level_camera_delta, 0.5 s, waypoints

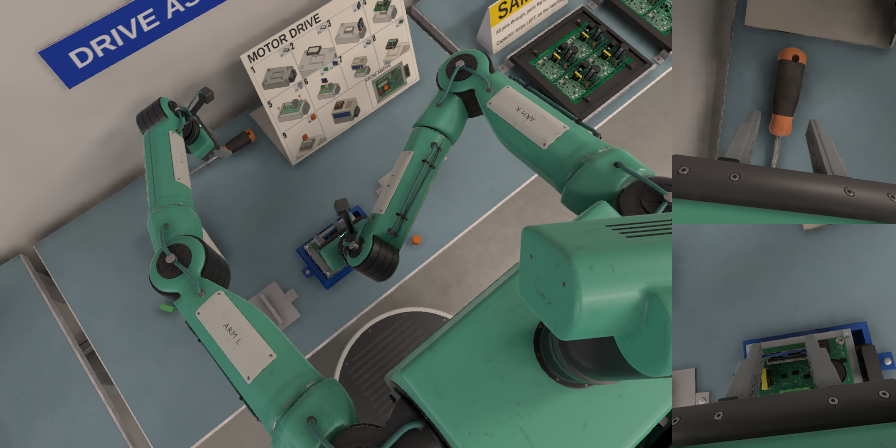R -9 976 332, -39 79 48, 79 1 62, 43. L -274 1011 571, 34 91 25, 58 0 -81, 48. Base. Camera 1064, 1 94 34, 100 -1 0

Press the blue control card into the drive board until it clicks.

R500509501500500500488 L500500500500500500500 B500500500
